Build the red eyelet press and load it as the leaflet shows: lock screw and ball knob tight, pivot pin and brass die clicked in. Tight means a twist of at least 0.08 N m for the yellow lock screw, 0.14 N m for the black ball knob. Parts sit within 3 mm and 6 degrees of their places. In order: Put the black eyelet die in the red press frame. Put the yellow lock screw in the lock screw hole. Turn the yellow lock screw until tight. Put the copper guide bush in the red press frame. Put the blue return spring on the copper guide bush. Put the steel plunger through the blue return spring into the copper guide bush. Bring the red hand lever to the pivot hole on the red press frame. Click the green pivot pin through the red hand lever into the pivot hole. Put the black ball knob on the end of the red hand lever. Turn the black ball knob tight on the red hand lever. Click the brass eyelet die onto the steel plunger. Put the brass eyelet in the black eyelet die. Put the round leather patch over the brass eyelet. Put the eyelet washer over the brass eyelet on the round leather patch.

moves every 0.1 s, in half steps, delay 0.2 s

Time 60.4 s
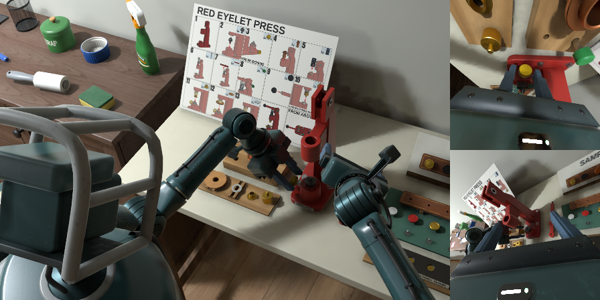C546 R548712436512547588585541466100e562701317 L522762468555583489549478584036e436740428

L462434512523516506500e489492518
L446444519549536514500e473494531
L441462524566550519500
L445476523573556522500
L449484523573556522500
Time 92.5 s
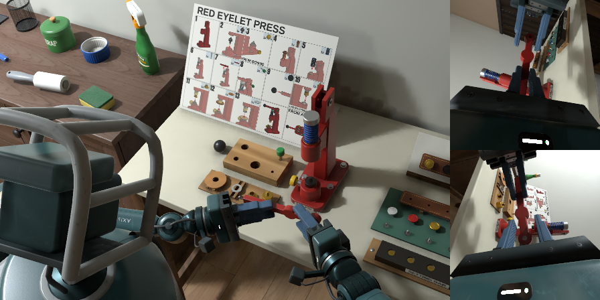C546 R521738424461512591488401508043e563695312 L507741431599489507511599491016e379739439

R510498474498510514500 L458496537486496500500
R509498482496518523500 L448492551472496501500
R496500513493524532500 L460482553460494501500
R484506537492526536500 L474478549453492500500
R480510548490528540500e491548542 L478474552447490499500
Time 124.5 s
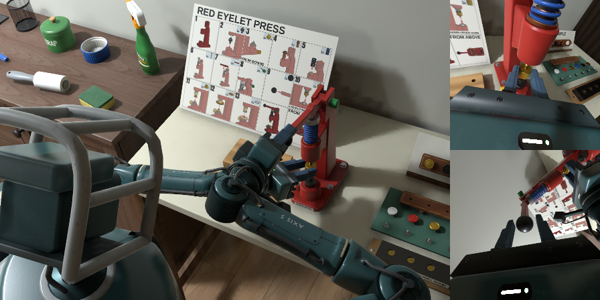C546 R515694437550525583463593495044e550703354 L530745462580535548551499414025e412729451

R500500500442472406500
R500500500450476419486
R500500500489496484500
R500500500531516552500e500544502
R500500500553526589500
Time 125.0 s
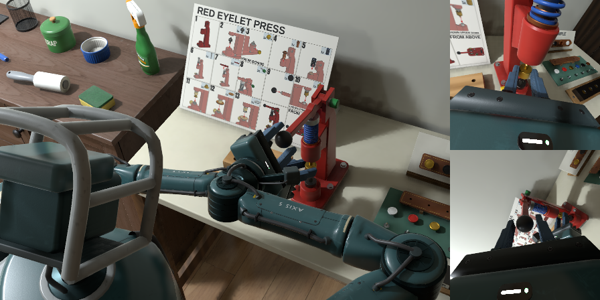C546 R516694437550525583541578452039e553681353 L530745462581535548551499414025e412729451

R500500500558528596500
R500500500560528595500e486586502
R500500500558528596500
R500500500558528596500
R500500500558528596500
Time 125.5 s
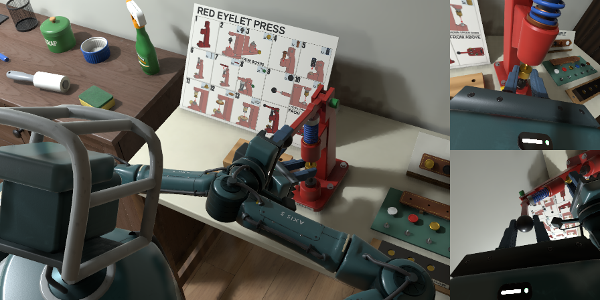C546 R516694437550525583461592496033e551699354 L530745462581535548551499414025e412729451

R500500500558528594500e458580505
R500500500558528594500
R500500500558528594500
R500500500558528596500e434578503
R500500500558526594500
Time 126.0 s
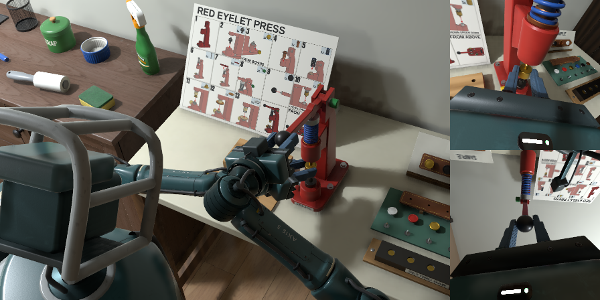C546 R515694438549525583413519546033e540721356 L530745462580535548551499414025e412729451

R500500500558528594500
R500500500558528594500e412560506
R500500500558528594500
R500500500558528594500e401544504
R500500500555526588500
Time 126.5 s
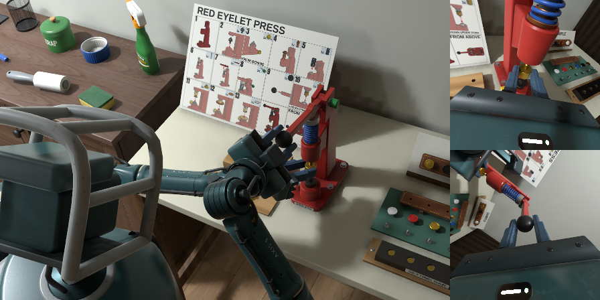C546 R515694438549524584453427549033e519740357 L530745462581535548551499414025e412729451

R500500500535516555500
R500500500513506520500
hold
hold
R498500500475488462511e552488497
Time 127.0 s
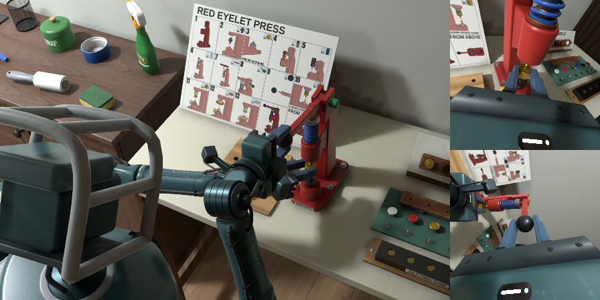C546 R515694438549524584504403525033e500747357 L530745462581535548551499414025e412729451

R498500500453476423500
R502500500444472406500e607460495
R500500500442472404500
R500500500442474404500e595442496
R500500500442472404500
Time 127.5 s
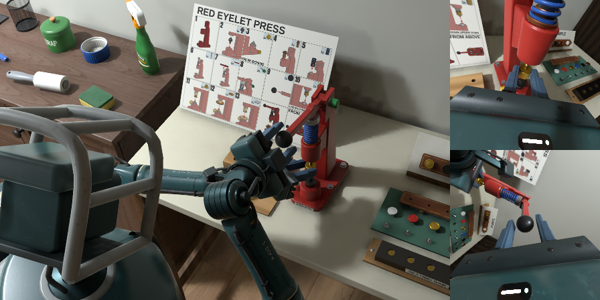C546 R515694438549524584451428549044e515742357 L530745462580535548551499414025e412729451

R500500500442472406500
R500500500442472406500e572424494
R500500500442472406500
R500500500442472406500
R498500500442472406500e548414496
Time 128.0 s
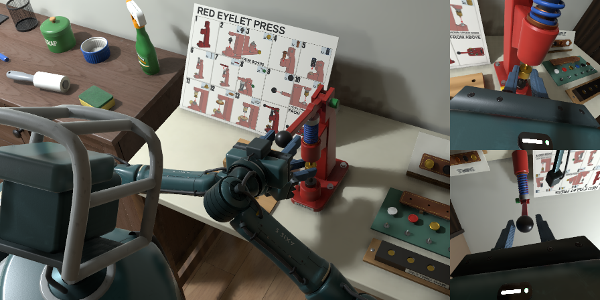C546 R515694438549524584413521545044e537725355 L530745462581535548551499414025e412729451

R500500500442474406500
R500500500442474406500
R500500500442472406500
R500500500442472406500e521410494
R500500500442472404500
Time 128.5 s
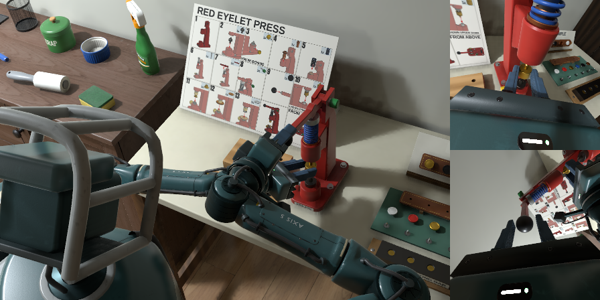C546 R516694438550525583462593495044e549703355 L530745462581535548551499414025e412729451

R500500500442472404500
R500500500450476419487
R500500500489496484500
R498500500531514554500e498544502
R498502500553524590500
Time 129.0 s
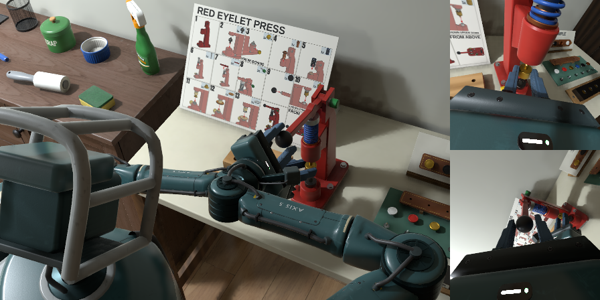C546 R516694437550524583541578452036e553681353 L530745462581535548551499414025e412729451

R500502500559528598500
R500500500559528600497
R500500500559528598500e478586504
R500500500559528598500
R500500500559528598500
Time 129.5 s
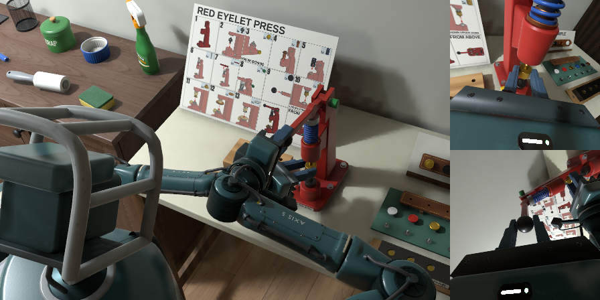C546 R516694438549525583470595490033e551699354 L530745462580535548551499414025e412729451

R500502500558528596500e456584505
R500500500558528594500
R500500500558528596500
R500500500558528596500e434576505
R500500500558528594500
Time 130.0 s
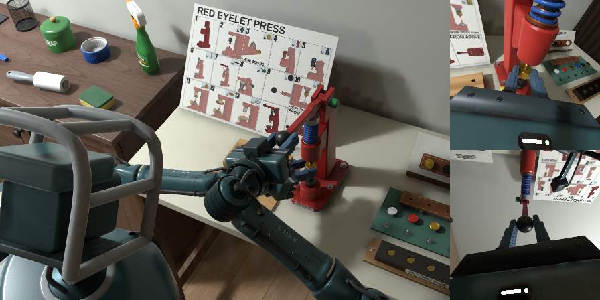C546 R515694438549524584414529542033e541721355 L530745462580535548551499414025e412729451

R500500500558528594500
R500500500558526596500e412560504
R500500500558526594500
R500500500558528594500e401542504
R500500500553526589500
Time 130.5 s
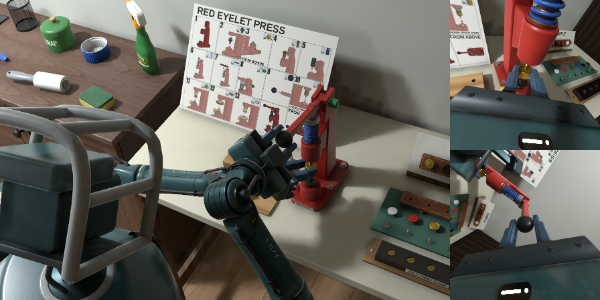C546 R515694438549524584453426548033e520740357 L530745462580535548551499414025e412729451

R502500500533516555500
R502500500513506520500
hold
R500500500
R500500500495498493511
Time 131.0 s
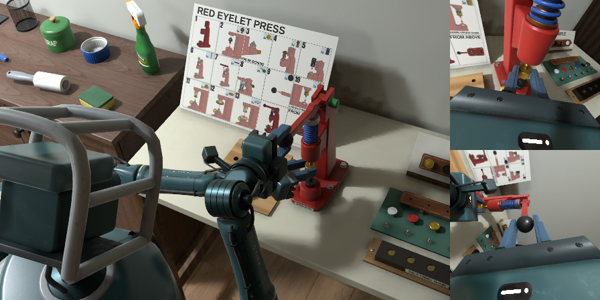C546 R515694438549524584504403525033e501747357 L530745462581535548551499414025e412729451

R500500500477490461500e548488498
R498500500455480426500
R500500500444474408500e603460495
R500500500442472404500
R500500500442472406500e594442495
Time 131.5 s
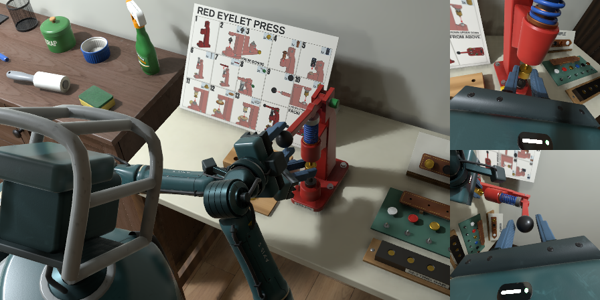C546 R515694438549524584467416543044e510744357 L530745462581535548551499414025e412729451

R498500500442472406500
R500500500442472406500
R500500500442472406500e572426494
R500500500442474406500
R500500500442474404500e558414496
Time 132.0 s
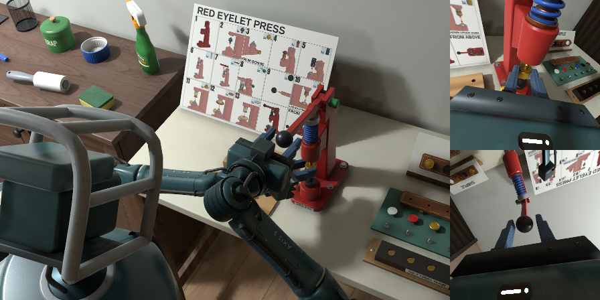C546 R515694438549524584414501550044e534729356 L530745462581535548551499414025e412729451

R500500500442472406500
R500500500442472406500
R500500500442472406500
R500500500442472404500e526408496
R500500500442474404500
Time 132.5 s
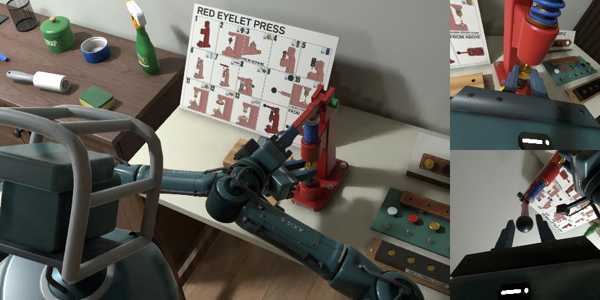C546 R516694438549524584447585507044e548707354 L530745462580535548551499414025e412729451

R500500500442474406500
R500500500442472406500
R500500500448476419486
R500500500489496484500e500478500
R498500500531514554500
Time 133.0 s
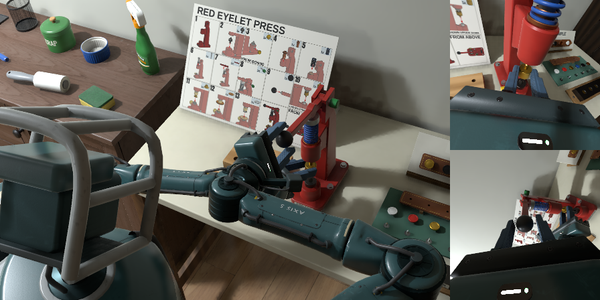C546 R516694438550524583533584456044e553684353 L530745462581535548551499414025e412729451

R498502500553524589500
R500500500558528596500
R500500500559528598500
R500500500558528596500e478586504
R500500500558528596500
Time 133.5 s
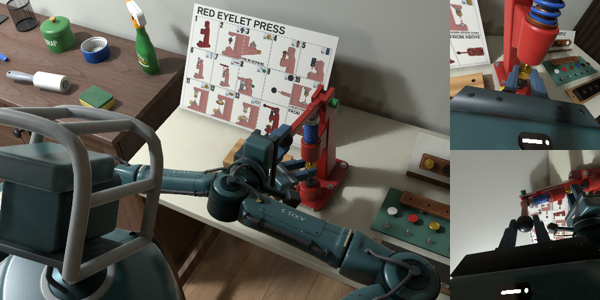C546 R516694438549525583487597479033e552694354 L530745462580535548551499414025e412729451

R500500500558528596500
R500502500558528596500e456584505
R500502500558528596500
R500500500558528596500
R500502500558528594500e434576505
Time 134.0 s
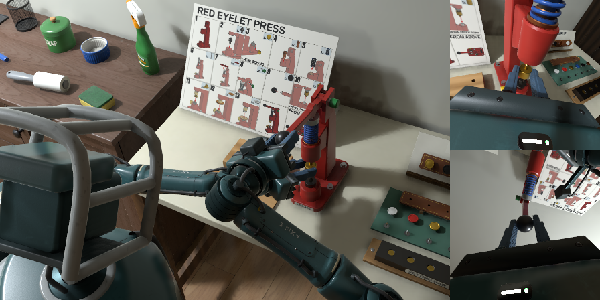C546 R516694438549525584416538538033e543716355 L530745462580535548551499414025e412729451

R500502500558528594500
R500500500558528596500
R500500500556528596500e410560507
R500500500556528594500
R500500500558528596500e401546504
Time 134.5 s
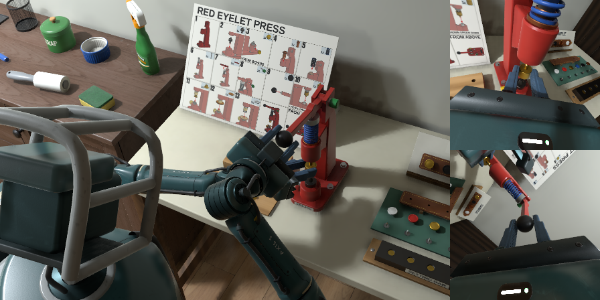C546 R515694438549524584438441553033e525737356 L530745462580535548551499414025e412729451

R500502500555526588500
R500500500535516555500
R500500500513506520500
hold
R500500500500500500500
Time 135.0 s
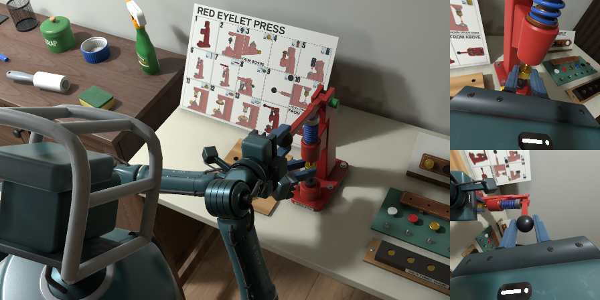C546 R515694438549524584503403525033e502747357 L530745462581535548551499414025e412729451

R500500500497498492514
R500500500477488461511e548488498
R498500500455478426500
R500500500444474408500e603458495
R500500500442474404500
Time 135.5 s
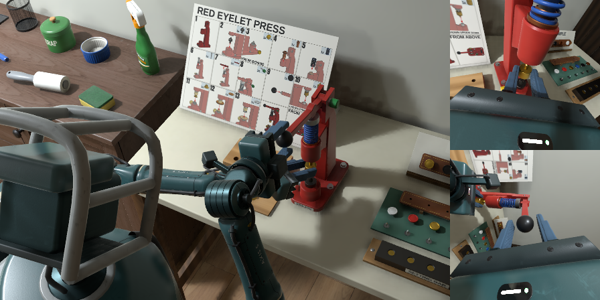C546 R515694438549523584484408535047e505746357 L530745462581535548551499414025e412729451

R500500500442474406500e594440495
R500500500442472406500
R500500500442472406500
R500500500442472406500e572424496
R500500500442472404500
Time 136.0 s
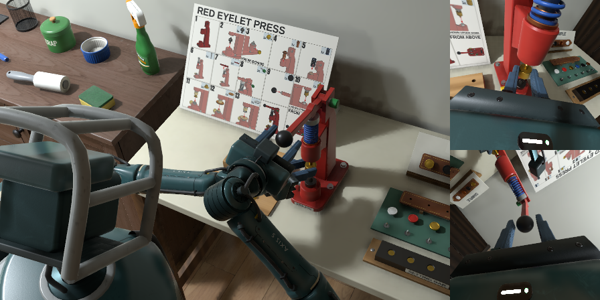C546 R516694438549524584418481554044e530732356 L530745462581535548551499414025e412729451

R500500500442472404500
R498500500442474406500e548416496
R500500500442474406500
R500500500442474406500
R500500500442472406500
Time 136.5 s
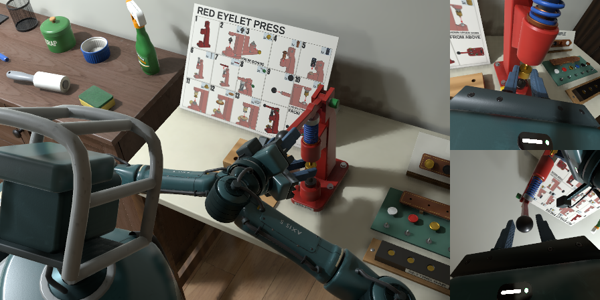C546 R516694438550524583434573518044e546711355 L530745462581535548551499414025e412729451

R500500500442472406500e523410492
R500500500442472406500
R500500500442474406500
R500500500450478417486
R500500500489494484500
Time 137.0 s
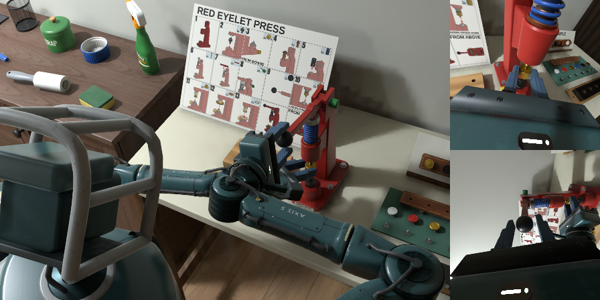C546 R516694438550524583516592464044e553688353 L530745462580535548551499414025e412729451

R498500500531514554500e502546500
R500502498553526590500
R498502500559528598500
R500500500559528598500e483588505
R500500498559528598500
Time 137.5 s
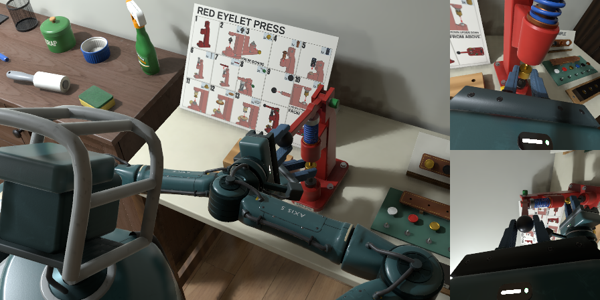C546 R516694438550524583496596474033e553689354 L530745462580535548551499414025e412729451

R500502498559528598500e472586503
R500502500558528596500
R500500500558528596500
R500500500559528598500e450584504
R500500500558528596500
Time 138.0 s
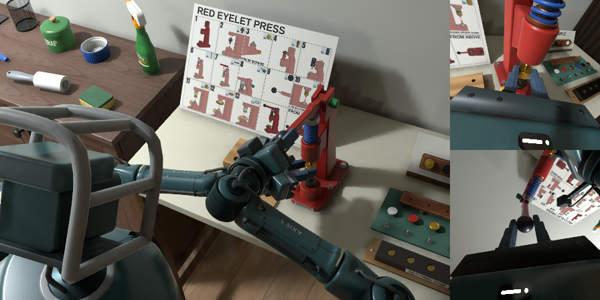C546 R516694438549524584427565524033e546712355 L530745462580535548551499414025e412729451

R500500500558528596500
R500500500558528596500e428572504
R500500498558528596500
R500500498558528594500
R500500500558528594500e408554505
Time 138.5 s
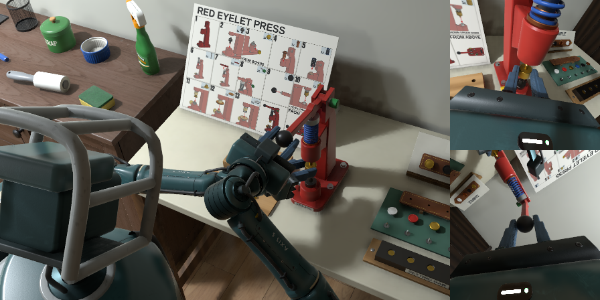C546 R516694438549524584427459555033e530733356 L530745462581535548551499414025e412729451

R500500500558528594500
R500500498555526588500
R500500498536516557500
Re482506499
hold
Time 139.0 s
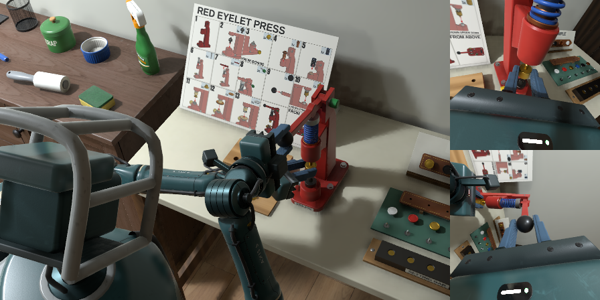C546 R515694438549524584500404527033e504746357 L530745462580535548551499414025e412729451

hold
R500500500477490461514
R498500500453478423511e588472496
R500500500442472404500
R500500500442472404500e602448493
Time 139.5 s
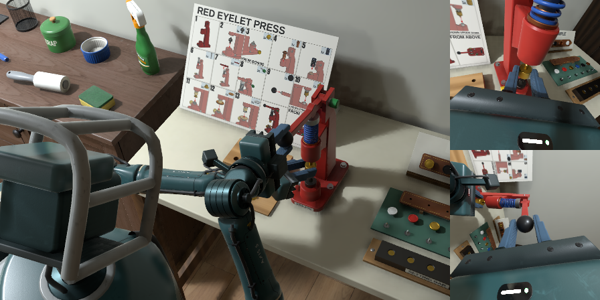C546 R515694438549523584494405530034e504746357 L530745462581535548551499414025e412729451

R500500500442472404500
R500500500442472406500
R500500500442472406500e581428497
R500500500442472406500
R500500500442474406500
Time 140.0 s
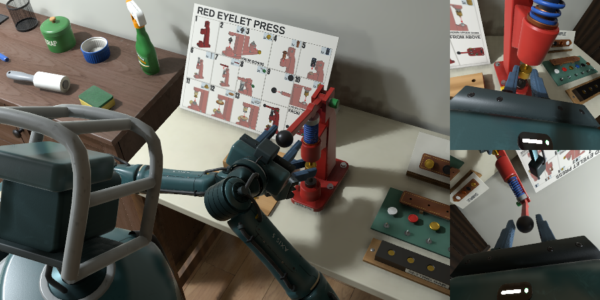C546 R516694438549524584418480554044e530732356 L530745462580535548551499414025e412729451

R500500500442472406500e554416495
R500500500442472404500
R500500500442472406500
R498500500442472406500
R500500500442472406500e526408496
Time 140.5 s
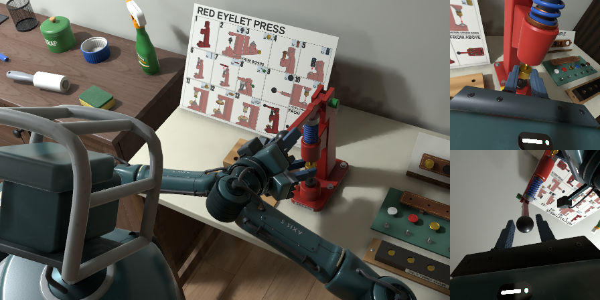C546 R516695438549524584434573518044e547711354 L530745462581535548551499414025e412729451

R500500498442474404500
R500500498442474404500
R500500500442472406500
R500500500450476419481
R500500500489494484500
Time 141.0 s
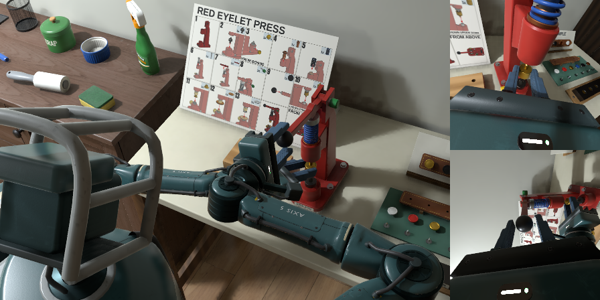C546 R516694438550524583516592463044e552688354 L530745462580535548551499414025e412729451

R498500500531514554500e498542502 Le500498500
R500502500553526590500
R500502500559528598500
R500502500559528598492
R500502500559528598500e478586504
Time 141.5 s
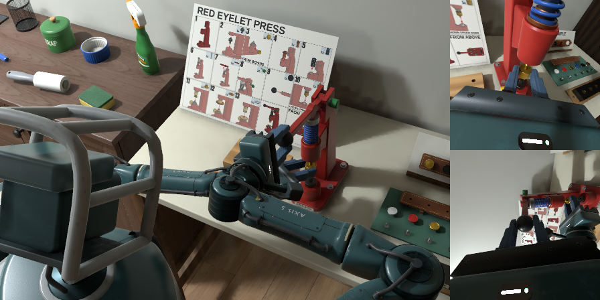C546 R516694438550525583506595469032e553688353 L530745462581535548551499414025e412729451

R500502500559528598500
R500502500559528598500
R500502500559528598500e456588505
R500502500561528597500
R500502500561528597500e442582504
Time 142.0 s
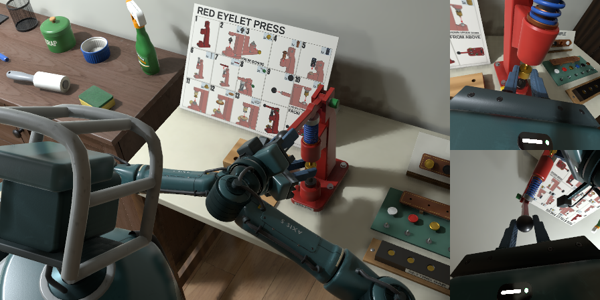C546 R516694438549525584423557528032e546711355 L530745462580535548551499414025e412729451

R500502500559528600500
R500504500559528600500
R502502500561530601500e415572504
R502500500561530599492
R502500500561530599500e404556506
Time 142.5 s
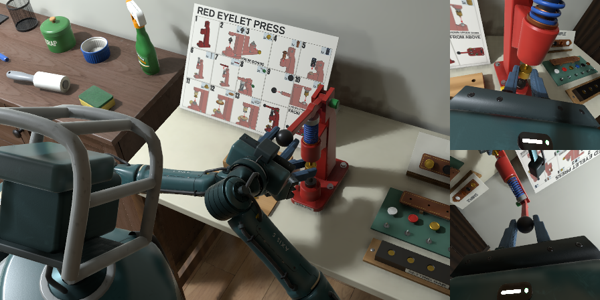C546 R515694438549524584426461554033e530732356 L530745462580535548551499414025e412729451

R502502500559528598500
R502502498555526590500
R502502498536518559500e435520501
hold
hold
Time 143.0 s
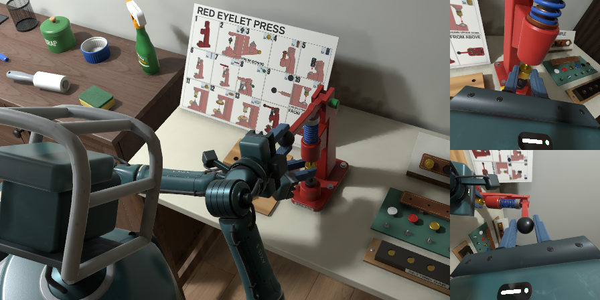C546 R515694439548523584492405531033e505746357 L530745462580535548551499414025e412729451

R502502498500502502490
hold
hold
R502502500498500500500
hold
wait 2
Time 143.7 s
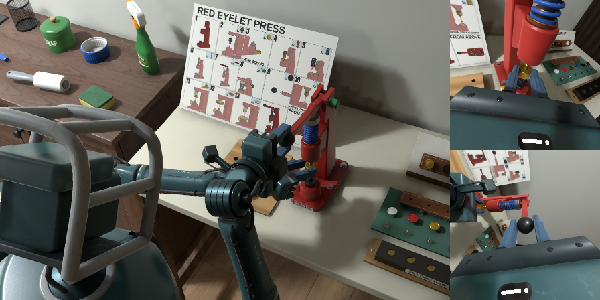C546 R515694438549523584503403525033e502746357 L530745462581535548551499414025e412729451

hold
R500502500501502504500
R500502500506504513500
R500502500514508526500e488504500
R502502498520510533500e498502498
R502502498519510531500e506500499
R502504500511506520500
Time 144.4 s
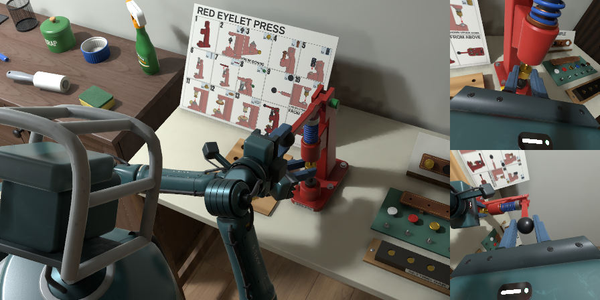C546 R515694439549523584515403518033e501747357 L530745462581535548551499414025e412729451

R500504500
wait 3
R498504500 L500498500
R496502503 L500494500
R494502503 L502490500502500498500
R494502503501500504500 L502488500
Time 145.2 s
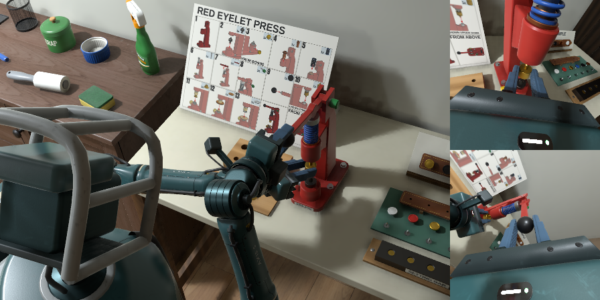C546 R515694438549522584526404511032e501747357 L530745462581535548551499414025e412729451

L500488500502500498500
L500486500
L500486500501500496500
L500486500503500493500
L500488500505502493500
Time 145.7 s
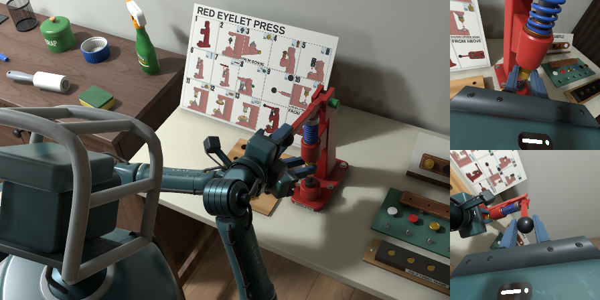C546 R515694439550523584526404510032e501747358 L530742462581533548551499414025e412728451

L500488500505502493500
hold
hold
hold
hold
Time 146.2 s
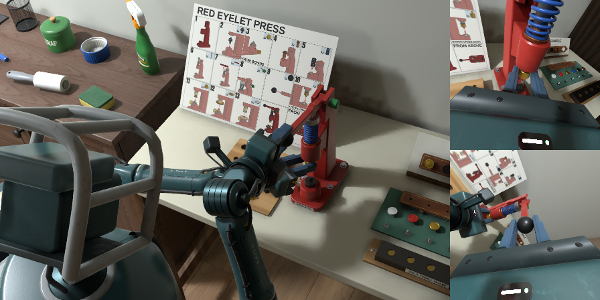C546 R515694439550522584526404510032e501747358 L530740462582529549551499414025e411729451

hold
R498502500501500504516 L500494500502500498515
R495500495 L500498500500500500511
R476490463e493502497
R461484436497496496500e495504495 L495506495
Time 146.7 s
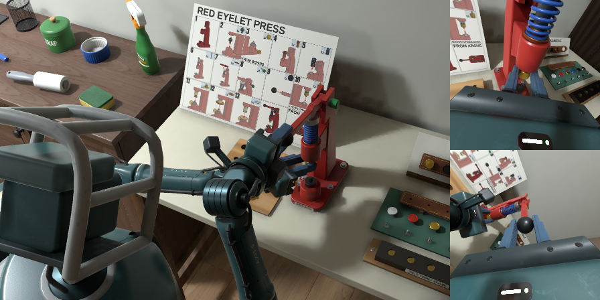C546 R515694439550522584526404510032e501747358 L530740462582529548551499414025e411729451

R478496439481486471500e532504483 L463502482500498500500
R506516463464474441500e579500465 L427504474497494505489
R528530483452464421500e615492447 L401530480493486509500
R537538490449460413500e625480435 L392562494490478512500
R541540493449460411500e626466427 L387580502488474514500
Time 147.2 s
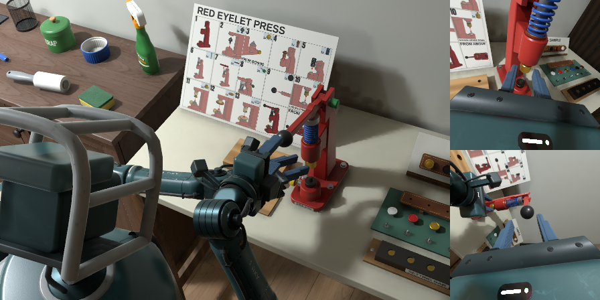C546 R510693428547523585512403520048e507747353 L525739460582529549551499414031e406729451

R539540493448460409500e619452422 L388582506488472514500
R540542495450458409500e608440417 L401574504490474514500
R540546497452456409500e595434415 L421562503492480511500
R542546499456454408500e583430415 L454538504495488507500
R540546499458452408500e568426420 L482516503
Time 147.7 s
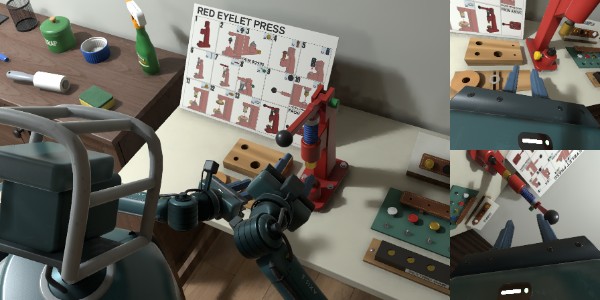C546 R521704425536530589425452546048e539737334 L495756458566543562569499428025e387733447

R539548502460450407500e553426430
R537548504465450409500e541430441
R536548508469448408500e531436454
R532548511470446406500e525440467
R529548514472446405500e521444480
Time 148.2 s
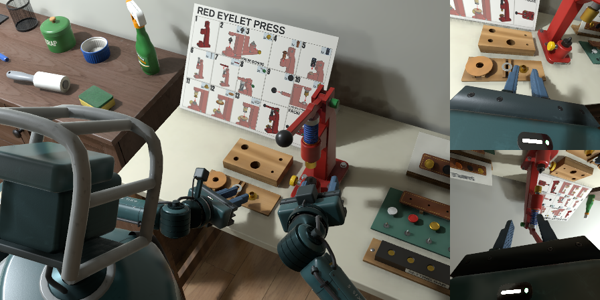C546 R532717426524536590409540509048e556719315 L489761459561546564573499431025e384734446

R527548514474444405500
R523548516476444407500
R522548521480442406500
R520546523482442406500
R518546523485440407500
